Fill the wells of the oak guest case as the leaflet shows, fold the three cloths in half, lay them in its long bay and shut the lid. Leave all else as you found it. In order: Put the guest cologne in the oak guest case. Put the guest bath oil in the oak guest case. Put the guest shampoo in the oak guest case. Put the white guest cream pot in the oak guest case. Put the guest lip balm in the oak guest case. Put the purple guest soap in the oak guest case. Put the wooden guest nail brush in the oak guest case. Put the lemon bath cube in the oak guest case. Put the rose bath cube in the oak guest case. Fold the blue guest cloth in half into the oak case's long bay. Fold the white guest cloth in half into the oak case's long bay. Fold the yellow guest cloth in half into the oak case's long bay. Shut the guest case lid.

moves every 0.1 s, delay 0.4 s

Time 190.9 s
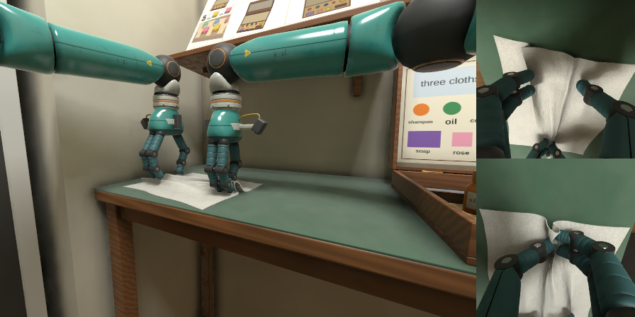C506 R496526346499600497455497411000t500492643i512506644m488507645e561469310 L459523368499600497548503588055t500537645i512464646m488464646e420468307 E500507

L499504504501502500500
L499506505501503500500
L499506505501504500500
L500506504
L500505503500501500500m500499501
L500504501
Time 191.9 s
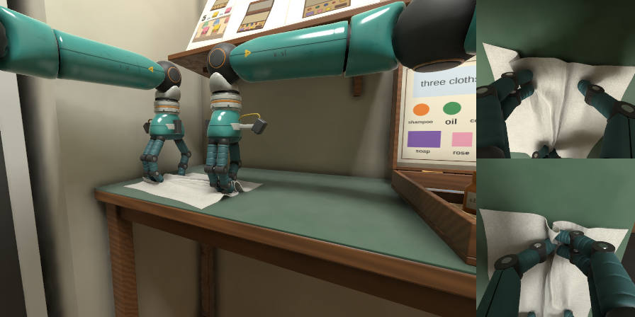C506 R496526346499600497455497411000t500492643i512506644m488507645e561469310 L459526371499600498552502585059t500538645i512463646m488462647e421470307 E500507

Li500500501
L500504500
Lt500500501
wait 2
Lt500495500i500505500m500505500
hold
Lt500495500
Lt500495500i500505500m500505500
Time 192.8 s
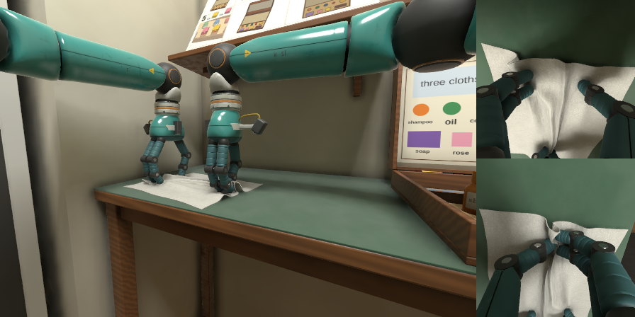C506 R496526346499600498455497411000t500492643i512506644m488507645e561469310 L459526371499600498552502585059t500538646i512463647m488462647e421470307 E500507

L500504501t500495500i500505500m500505500
Lt500494500i500501500m500505500
Lt500494500m500505500
Lt500494500m500506500
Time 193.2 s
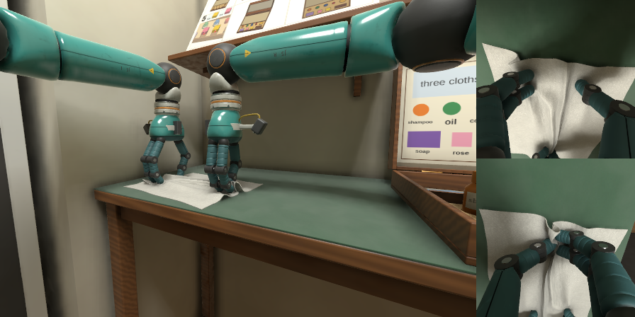C506 R496526346499600498455497411000t500492643i512506644m488507645e561469310 L458526371499600498552502585053t500534646i512464647m488465647e421470307 E500507

Lt500494500i500501500
Lt500494500
Lt500494500m500501500
Lt500493499
Lt500493499m500501499
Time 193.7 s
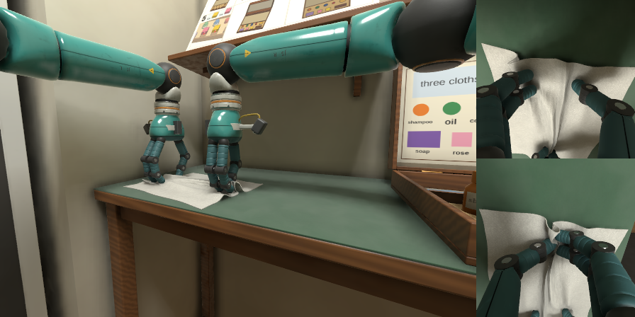C506 R496526346499600498455497411000t500492643i512506644m488507645e561469310 L459526371499600498552502585048t500530646i512463647m488467647e421470307 E500507

L499504500t500493499
Lt500494500
Lt500495500
Lt500495500
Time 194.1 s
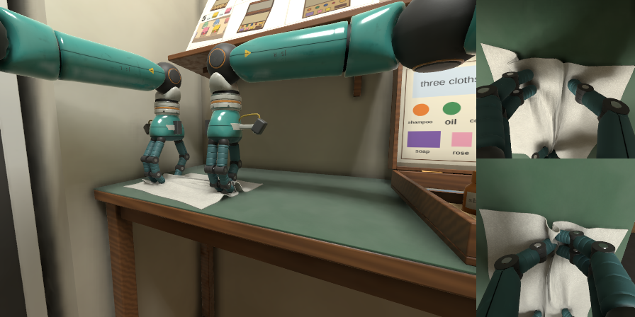C506 R496526346499600498455497411000t500492643i512506644m488507645e561469310 L459526371499600499552502585042t500524646i512463647m488467647e421470307 E500507

Lt500494500i500501500
Lt500494499
Lt500494499
Lt500494499i500501500
Lt500495500
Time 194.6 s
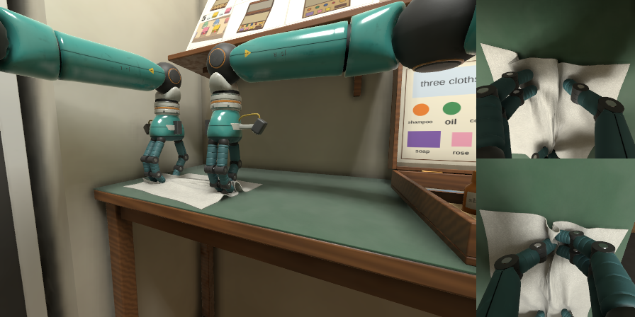C506 R496526346499600498455497411000t500492643i512506644m488507645e561469310 L459526371499600499552502585035t500517646i512463647m488467646e421470307 E500507

Lt500496500
Lt500495500m500499500
Lt500495500
Lt500496498i500504500m500503500
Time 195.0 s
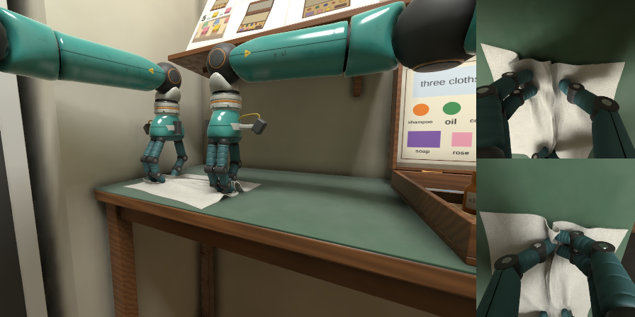C506 R496526346499600498455497411000t500492643i512506644m488507645e561469310 L459526371499600499552502585029t500512645i512463646m488468646e421470307 E500507

L499503499t500491495i500509499m500509499
Lt500487493i500514498m500513498
L500502501m500512498
Lt500492496i500510498m500511498
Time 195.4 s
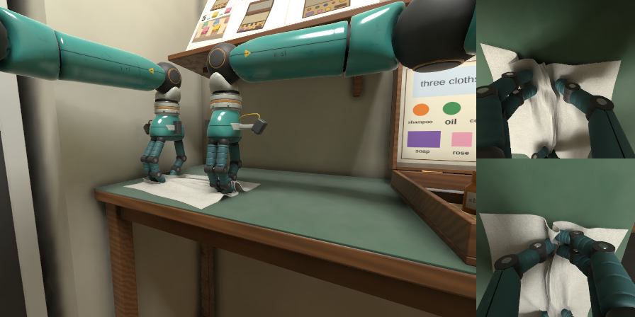C506 R496526346499600498455497411000t500492643i512506644m488507645e561469310 L459526371499600499552502585026t500508646i512463647m488467646e421470307 E500507

Lt500494498i500507499m500508499
L500502500m500507499
L500502500t500496499
Lt500498500i500503500m500505499
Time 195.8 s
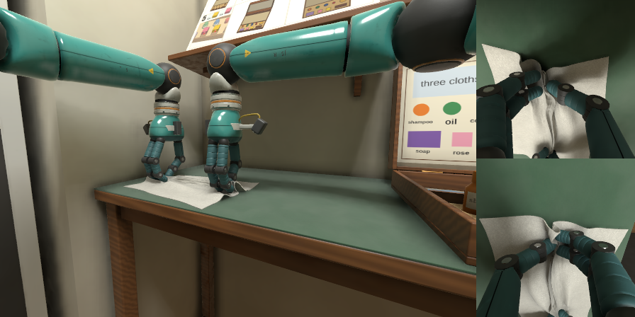C506 R496526346499600497455497411000t500492643i512506644m488507645e561469310 L458526371499600498552502585005t500497640i512474645m488476645e421470307 E500507

Lt500500501i500501500m500503500
Lt500501502i500499501m500501501
L500503500t500502502i500498501m500500501
Lt500503502
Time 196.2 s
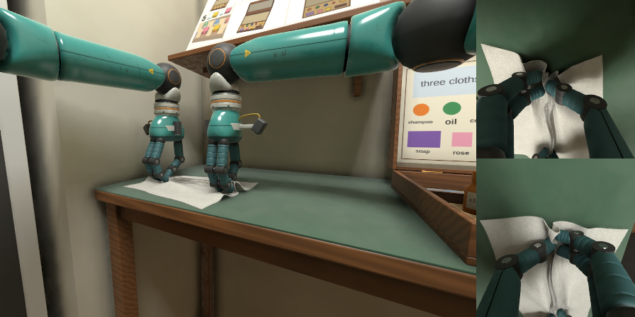C506 R496526346499600498455497411000t500492643i512506644m488507645e561469310 L458526371499600498552502585001t500495641i512476645m488478645e421470307 E500507

L500503500i500498501
Lt500502502m500499501
Lt500502502i500497501
hold
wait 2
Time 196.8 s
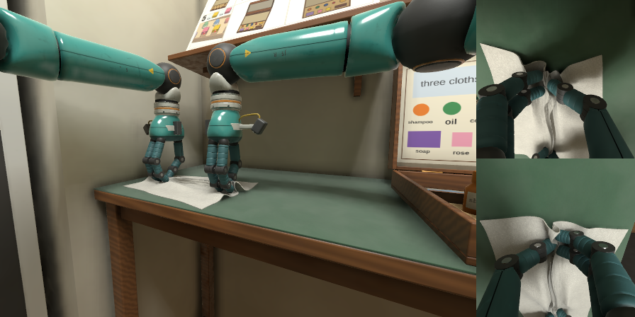C506 R496526346499600498455497411000t500492643i512506644m488507645e561469310 L458526371499600499552502585004t500498643i512476646m488478646e421470307 E500507

hold
L500500500t500499500i500499501m500500501
Lt500494497i500503500m500505499
Lt500488493i500509498m500510497
L500501500t500484490i500513496m500514495
Lt500486491
hold
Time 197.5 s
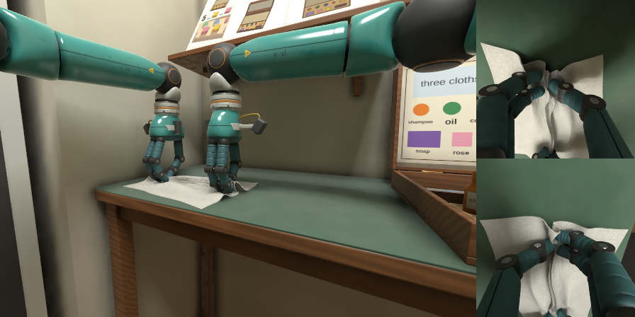C506 R496526346499600497455497411000t500492643i512506644m488507645e561469310 L459526371499600498552502585005t500499645i512475646m488478646e421470307 E500507

hold
hold
hold
R500497500501501500500 L500497501
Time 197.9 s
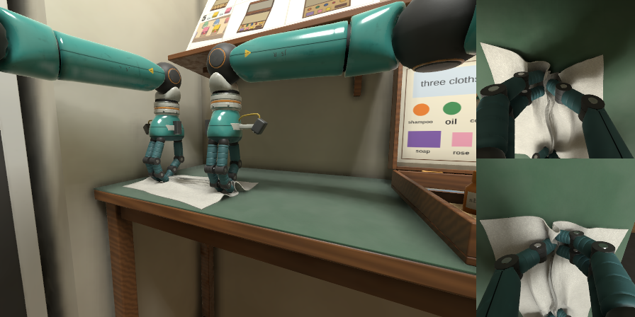C506 R496526346499600498455497411000t500492643i512506644m488507645e561469310 L458526371499600498552502585001t500496643i512478645m488479646e421470307 E500507

R500493500502501499500 L500492501501499499500
R501487500502501499500 L501487500502498498500
R501484500503501498500 L500483499503498498500
R501481499504502498500 L501480499504498498500
R502480499504502498500 L501479499504497498500
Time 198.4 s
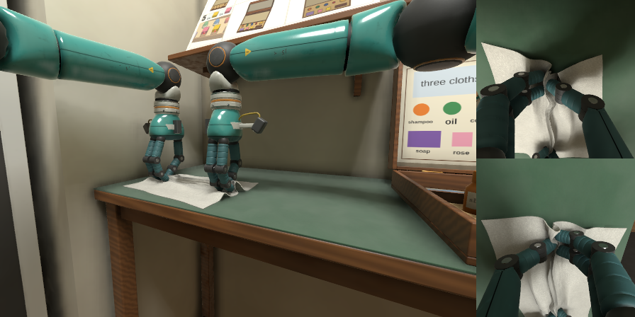C506 R496525346499600498454498411000t500492643i512506645m488507645e561469310 L459525371499600498552502585001t500496643i512478645m488479646e421470307 E500507

R503479500505499498500 L501479498504496498500
R504479500505497497500 L501479497504495498500
R505480500505496497500 L502479496505496498500
R507480501505495498500 L503479496505496498500
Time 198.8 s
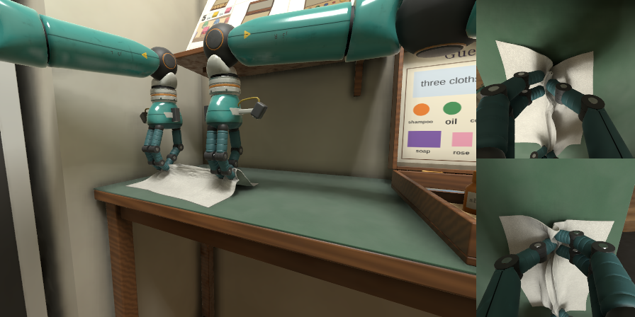C506 R497517346502600504452505412000t500492643i512506645m488507645e562463310 L459517371503600504549495587001t500496643i512478645m488479646e417466306 E500507

R508481501505495498500 L503480495505495497500
R509481501505496497500 L504481493505495497500
R509482500505495497500 L504482492505495497500
R510483500505495498500 L505482492505495498500
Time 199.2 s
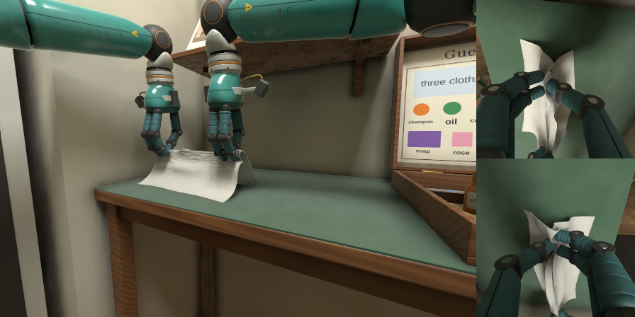C506 R499508347505599512458513410000t500492643i512506644m488507645e564458309 L460507369505599512543487590001t500496643i512478645m488479646e413462304 E500507

R511486499505494498500 L505484491505494499500
R511487499505493498500 L506486490505493499500
R510488498504493499500 L506488489505493499500
R511489498504493499500 L507488488504493499500
